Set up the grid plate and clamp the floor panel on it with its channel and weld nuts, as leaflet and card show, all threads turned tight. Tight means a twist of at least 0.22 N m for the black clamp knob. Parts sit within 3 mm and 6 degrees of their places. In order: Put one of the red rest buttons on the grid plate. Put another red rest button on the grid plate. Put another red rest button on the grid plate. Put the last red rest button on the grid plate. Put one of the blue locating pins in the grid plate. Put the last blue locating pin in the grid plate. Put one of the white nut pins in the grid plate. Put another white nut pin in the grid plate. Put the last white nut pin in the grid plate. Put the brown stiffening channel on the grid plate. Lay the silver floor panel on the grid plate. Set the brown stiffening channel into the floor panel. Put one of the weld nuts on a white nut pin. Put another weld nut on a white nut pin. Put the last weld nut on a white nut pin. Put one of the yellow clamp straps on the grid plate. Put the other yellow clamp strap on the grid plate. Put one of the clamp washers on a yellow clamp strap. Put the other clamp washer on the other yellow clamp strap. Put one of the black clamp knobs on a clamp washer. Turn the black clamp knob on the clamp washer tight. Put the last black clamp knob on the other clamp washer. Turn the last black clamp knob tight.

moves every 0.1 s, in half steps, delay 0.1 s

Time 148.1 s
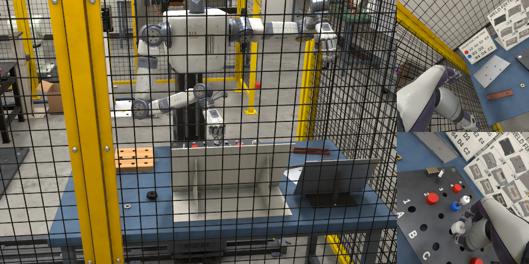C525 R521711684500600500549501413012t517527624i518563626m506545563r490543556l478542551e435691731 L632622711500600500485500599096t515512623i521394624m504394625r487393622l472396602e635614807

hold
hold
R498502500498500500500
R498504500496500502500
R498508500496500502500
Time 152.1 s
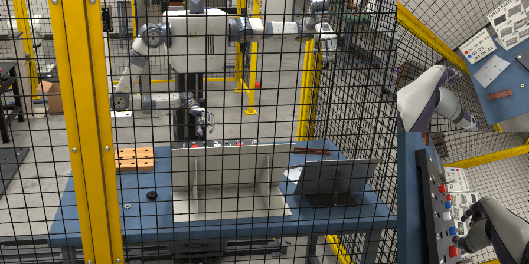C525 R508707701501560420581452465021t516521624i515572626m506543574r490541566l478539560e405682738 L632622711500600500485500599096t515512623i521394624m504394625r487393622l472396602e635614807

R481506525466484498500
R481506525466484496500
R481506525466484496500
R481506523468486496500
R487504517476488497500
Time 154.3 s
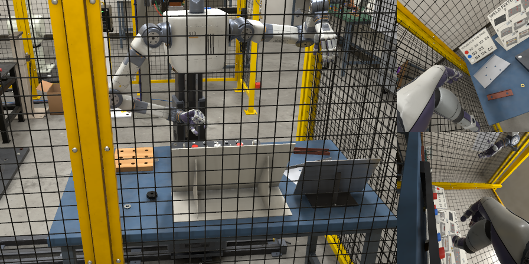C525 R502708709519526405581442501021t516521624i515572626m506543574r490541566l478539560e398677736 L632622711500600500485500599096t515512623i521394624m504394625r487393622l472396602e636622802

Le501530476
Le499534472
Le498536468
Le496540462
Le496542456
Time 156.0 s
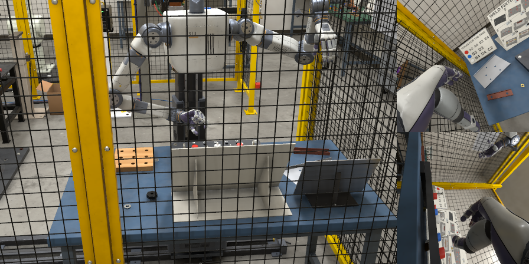C525 R502708709519526405581442501021t516521624i515572626m506543574r490541566l478539560e398677736 L632622711500600500485500599096t515512623i522395624m504394625r487408622l472401605e634637787

Lr502525453l504539454
Lr501504475l501512464
Ll500500483
Lt500499500i500501500m500501500r500500497l501500495
R500498494504502500500 L498510498t500488501i500515501m500512500l501500497e498504506
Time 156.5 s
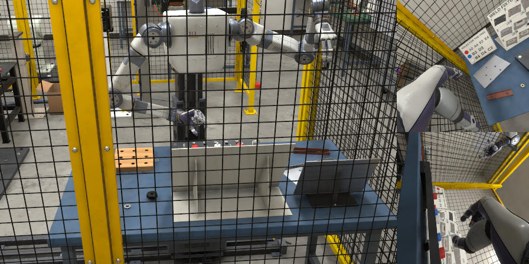C525 R502708709519526405581442501021t516521624i515572626m506543574r490541566l478539560e398677736 L632622711500600500485500599096t515512623i524395624m506394625r490460568l478461562e634637787

R499494484508504502500 L494526494500502500500i500515501e497506518
R500488470516510503500 L489552489500504500500t500486501i500513500m500512500e492514534
R500482456524514505500 L483578485500508500500t500488500i500511500m500512500e484532535
R499480446530516504500 L481598481500508500500t500487500i500512500m500512500e471558523
R499480440534518502500 L479606477500508500500t500487500i500512500m500512500e465568514
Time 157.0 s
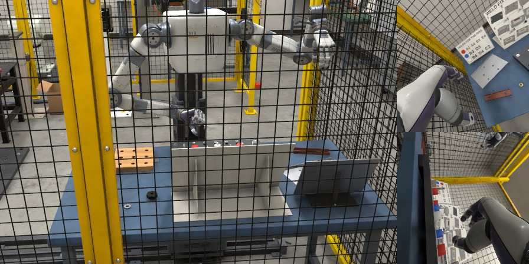C525 R502706702511539408582445486021t516521624i515572626m506543574r490541566l478539560e397676736 L629635709500600500489500599066t515494624i524414625m506411625r490460566l479461560e631644793

R499478438534518502500 L477606477500508500500t500489500i500505500m500511500
R497478438534518502500e509502478 L477608477500510500500t500497500i500504500m500505500
R493478440534518500500e511502471 L477608479500510500500t500498500m500505500
R491480442534518498500e512502469 L477608479500510500500t500498500i500503500l500500499
R489480442534518498500e512500467 L477608479500508500500t501486498i499508499m500508498r500499498l500500498
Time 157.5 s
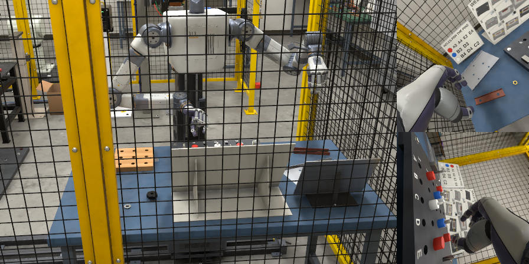C525 R501702688498562422579453461021t516521624i515572626m506543574r490541566l478539560e399677731 L624660704500600500496500600046t515484624i524424625m506423625r490460566l479461560e623656796

R485480443536518496500 L477608477500508500500t500494499i500503499m500503499r500500499l500500499
R481482445534518496500 L479604477498508500500t500501500i500498500m501499500r500500501
R479482445534518494500 L479606479498510500500r500500501l500500501
R477480445534518494500 L477606479500510498500
R475480445534518492500 L477606479500508498500
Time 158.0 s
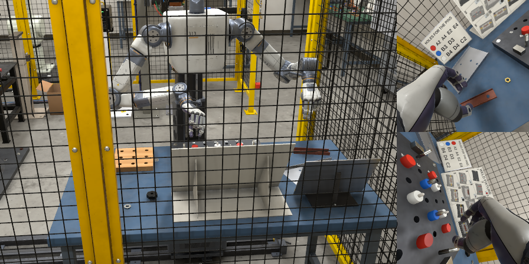C525 R496697673489585448568468434021t516521624i515572626m506543574r490541566l478539560e402675720 L618690697499600500505500600040t515480624i524425625m507425625r490460566l478461559e612668798

R471482445534520492500 L477606477500508500500t500501500
R467482448534520490500 L479602479500508500500
R463482450533518488500 L483582483498508500500
R461482450531518488500e482468469 L487558489
R461482450531518488500e483468471 L492532494
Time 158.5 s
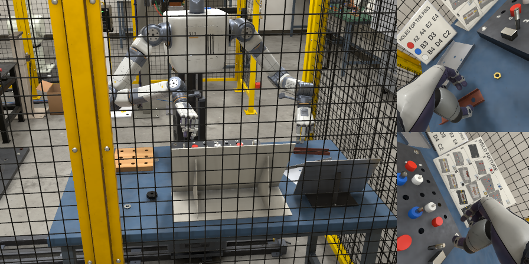C525 R488693660491597477554486417021t516521624i515572626m506543574r490541566l478539560e400669711 L613715692500600500512500599041t515481624i524424625m507425625r490460566l478461560e605675796

R462484452529518487500e485472477
R468488460525514487500 L500502500
R477492471518510491500
R489494485510506496500
R496498494
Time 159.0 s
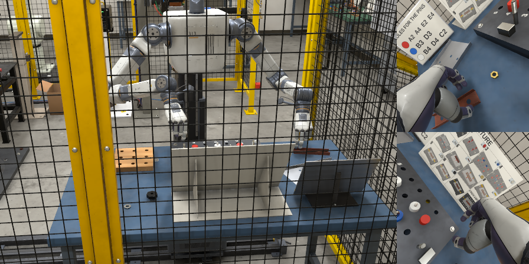C525 R480690651499600499542500409021t516521624i515572626m506543574r490541566l478539560e397664707 L612718692500600500512500599041t515481624i524424625m507425625r490460566l478461560e605675796

hold
hold
L498516500
L498532500
L498540500e482514499
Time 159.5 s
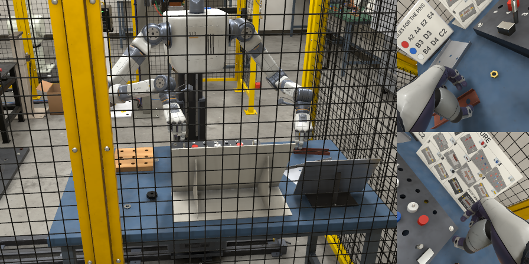C525 R480690651499600500542500409021t516521624i515572626m506543574r490541566l478539560e397664707 L612721692500600500512500599041t515481624i524424625m507425625r490460566l478461560e604676796

L500532500
L500520500
hold
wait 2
Lt500495500i500505500m500505500
hold
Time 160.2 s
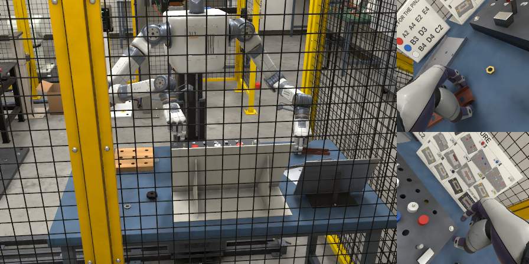C525 R480690651499600500542500409021t516521624i515572626m506543574r490541566l478539560e397664707 L612725692500600500512500599041t515481624i524425625m507425625r490460566l478461560e602677796

Li500505500
Lt500496500i500505500m500505500
Lt500501500i500505500m499500500
Lt500494499i500503499m499503499
Lt502479495i499508498m499509497r500500497l501500498
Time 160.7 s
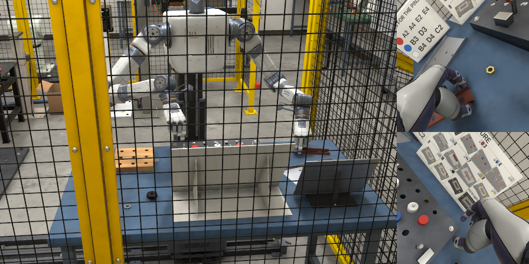C525 R480690651499600500542500409021t516521624i515572626m506543574r490541566l478539560e397664707 L612725692500600500512500599033t515478624i524431626m506430625r490460566l478461560e602677796

Lt503466488i498514496m500515494
L500494500t504465487i498516495m500516494r500500497l501499497
L500486500t504465486i498519494m499518493r500500497l501500497
L500472500r500500497
L500458500r500500497l500500498
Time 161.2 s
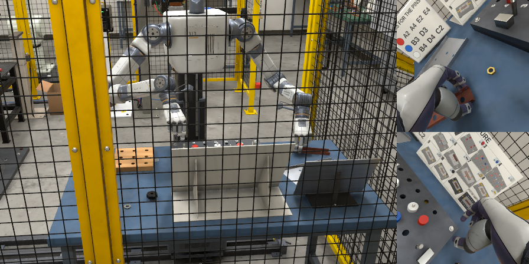C525 R480690651499600500542500409021t516521624i515572626m506543574r490541566l478539560e397664707 L612723692500600500512500599029t516475624i524431625m506431625r490460561l479461556e602677796

L500452500r500500497l500500498
L500456500
L500470500r500499497l500499498
hold
hold
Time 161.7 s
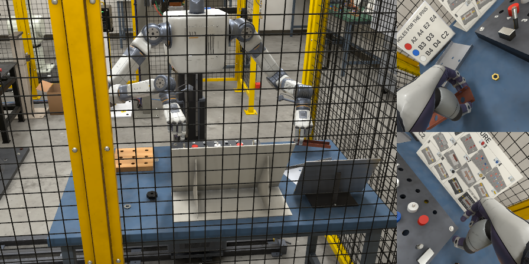C525 R480690651499600500542500409021t516521624i515572626m506543574r490541566l478539560e397664707 L612714692500600500512500599029t516475624i524431625m506431625r490459558l478460553e605675796

Lt503466486r500499499l500499498
hold
L498494504500498498500
L497486512500496498500r499499499
L494474530500494500500
L490460549500490500500
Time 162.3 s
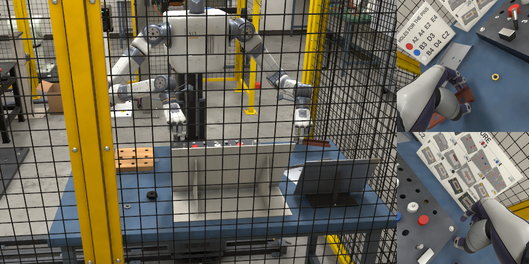C525 R480690651499600500542500409021t516521624i515572626m506543574r490541566l478539560e397664707 L611712694500600500510500599029t515475624i524431625m506431625r490458556l478459551e605674799

L487450561500488500500
L485446567500486500500e487486559
L487454559502488500500e485490551
L490468541502490500500
L495482522
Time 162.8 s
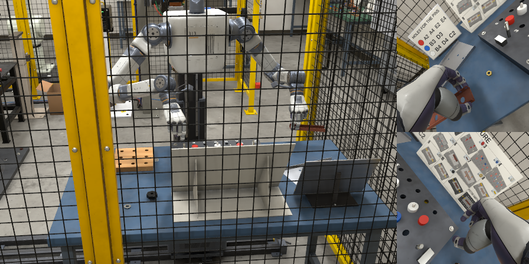C525 R480690651499600500542500409021t516521624i515572626m506543574r490541566l478539560e397664707 L609701707500600500500500600029t515475624i524431625m506431625r490458556l478459551e603672811

hold
hold
hold
B500502505
B502510519
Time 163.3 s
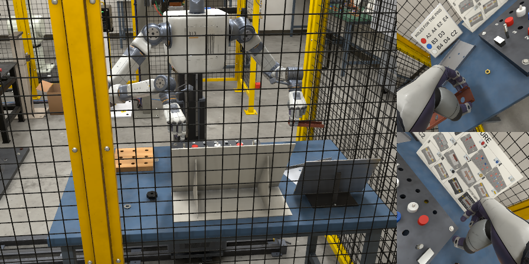C525 R480690651499600500542500409021t516521624i515572626m506543574r490541566l478539560e398664707 L608699710500600500498500600029t515475624i524431625m506431625r490458556l478459551e602671814

B504520537
B507529553
B509533560
B509531557
B508523544
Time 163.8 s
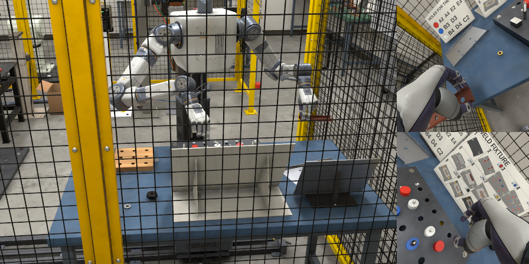C525 R508690651499600500554500416021t516521624i515572626m506543574r490541566l478539560e419664696 L627699727500600500484500599029t515474624i524431625m506431625r490458556l478459551e607671828

B505512524
hold
hold
hold
hold
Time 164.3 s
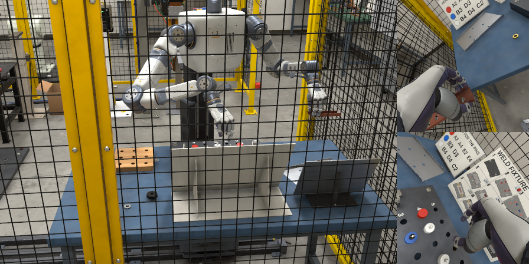C525 R526690652499600500560500420021t516521624i515572626m506543574r490541566l478539560e433664689 L638699738499600500476500597029t515474624i524431625m506431625r490458556l478459551e610671837

hold
hold
hold
hold
hold
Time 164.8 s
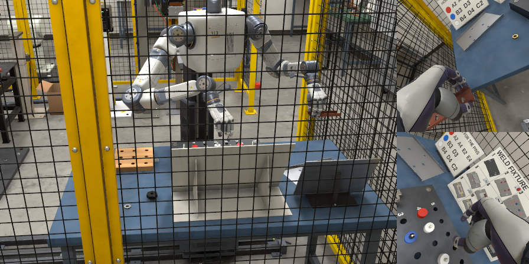C525 R526690652499600500560500420021t516521624i515572626m506543574r490541566l478539560e433664689 L638699738499600500476500597029t515474624i524431625m506431625r490458556l478459551e610671837

L500500500
L498500498
L484500493500506500500
L465500484500512500500
L438502471500522500500
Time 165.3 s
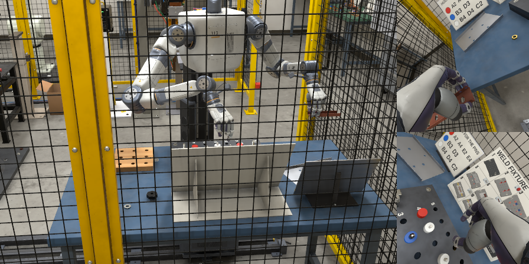C525 R526690652499600500560500420021t516521624i515572626m506543574r490541566l478539560e433664689 L636699737499600500479500598029t515474624i524431625m506431625r490458556l478459551e610671836

L418504460500530498500
L405506453500534498500
L401508451500534500500e504522456
L400508453500536502500e499526448
L398506455500536500500
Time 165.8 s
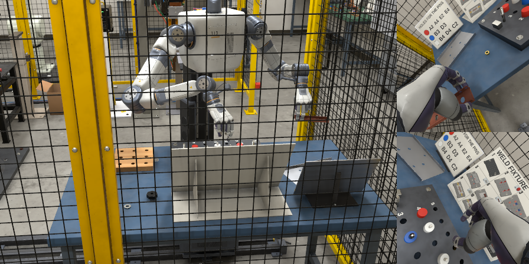C525 R526690652499600500560500420021t516521624i515572626m506543574r490541566l478539560e433664689 L614701726500600501506499600029t515474624i524431625m506431625r490458556l478459551e612676827

L398506461500536500500
L396508467498538500500
L397508477500538502500
L395508485500538500500
L396508495500538500500e476522465
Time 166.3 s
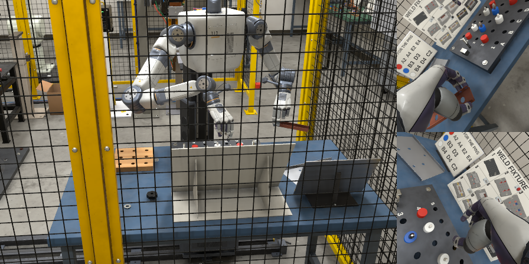C525 R526690652499600500560500420021t516521624i515572626m506543574r490541566l478539560e433664689 L590703718500600501535499593029t515474624i524431625m506431625r490458556l478459551e611680816

L394508505498538502500
L395508513498538502500
L397508523500538500500
L398508533500538500500
L398508541500538500500
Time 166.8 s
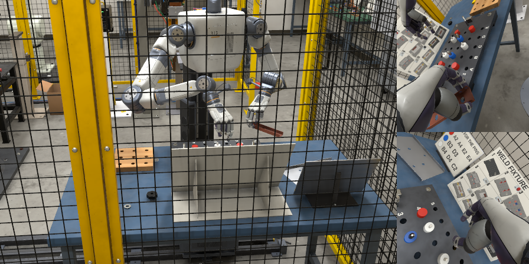C525 R526690652499600500560500420021t516521624i515572626m506543574r490541566l478539560e433664689 L563705720500600500565500576029t515474624i524431625m506431625r490458556l478459551e605685808

L402506549500536500500
L403506555500536502500e468514502
L405508557500534502500
L409508555500534500500
L420506548500530500500
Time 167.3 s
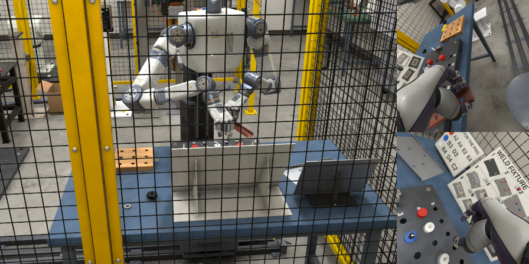C525 R526690652499600500560500420021t516521624i515572626m506543574r490541566l478539560e433664689 L535707734500600500587500549029t515474624i524431625m506431625r490458556l478459551e596689807

L436510539500524500500
L448520533500520502500
L457530526500516502500
L473536515500510500500
L488536507500504500500
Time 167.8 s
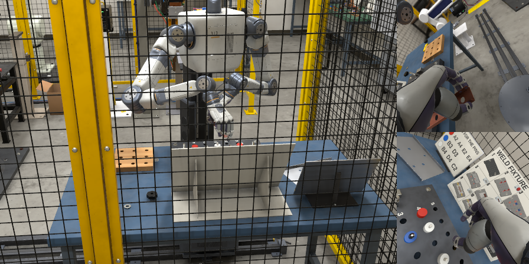C525 R526690652499600500560500420021t516521624i515572626m506543574r490541566l478539560e433664689 L521712742500600500595500532029t515474624i524431625m506431625r490458556l478459551e592690807

L498522500
hold
hold
L502502500500500500500
L500516496504500500500
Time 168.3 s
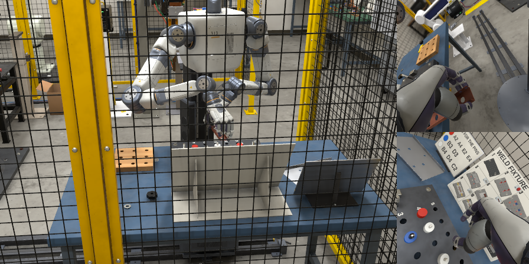C525 R526690652499600500560500420021t516521624i515572626m506543574r490541566l478539560e433664689 L519716743500600500595500530029t515474624i524431625m506431625r490458556l478459551e592689808

L502532492510500497500e490504493
L500538492
L500532496504500500500
L502520496
L503510490
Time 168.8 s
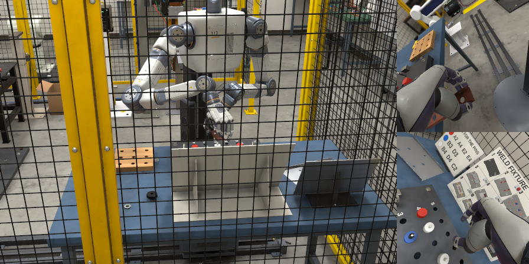C525 R526690652499600500560500420021t516521624i515572626m506543574r490541566l478539560e433664689 L519724742501600506595498530029t515475624i524431625m506431625r490458556l478459551e591690807

L505504486
L505500486
hold
hold
L500500498
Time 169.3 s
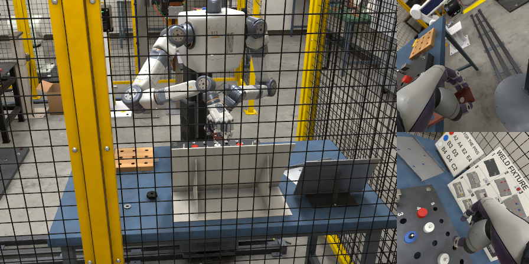C525 R526690652499600500560500420021t516521624i515572626m506543574r490541566l478539560e433664689 L520725739501600506595498530029t515475624i524431625m506431625r490458556l478459551e591690806

hold
hold
L502500498498500502500
L502502500496500504500
L502504500494500504500
L502502498494500504500
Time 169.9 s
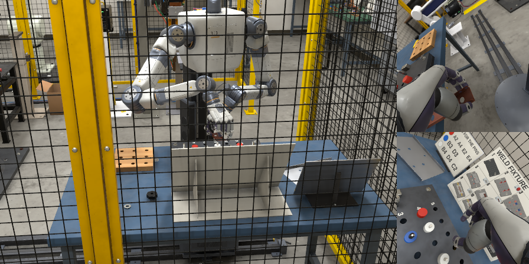C525 R526690652499600500560500420021t516521624i515572626m506543574r490541566l478539560e433664689 L520725739499600504595500530029t515475624i524431625m506431625r490458556l478459551e592690807

L504500494496500502500
L505500490498500500500
L505500486498500498500
L501500488498500496500
hold
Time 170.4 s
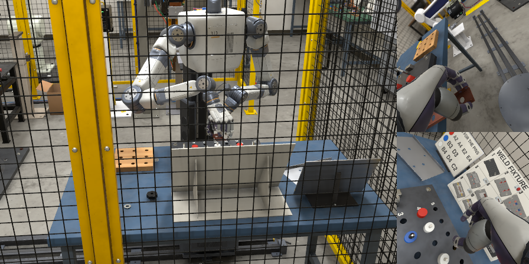C525 R526690652499600500560500420021t516521624i515572626m506543574r490541566l478539560e433664689 L521725738498600501595501530029t515475624i524431625m506431625r490458556l478459551e593689807

L500498498
hold
hold
L502500492t502466487i497520494r500499500
L505500482
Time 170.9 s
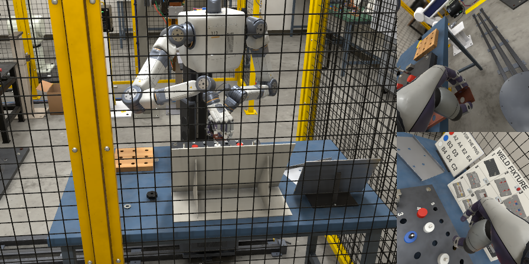C525 R526690652499600500560500420021t516521624i515572626m506543574r490541566l478539560e433664689 L521725736500600500596500530029t515475624i524431625m506431625r490458556l478459551e593690805

L510500469
L514500461
L514500455
L514500455
L514500455
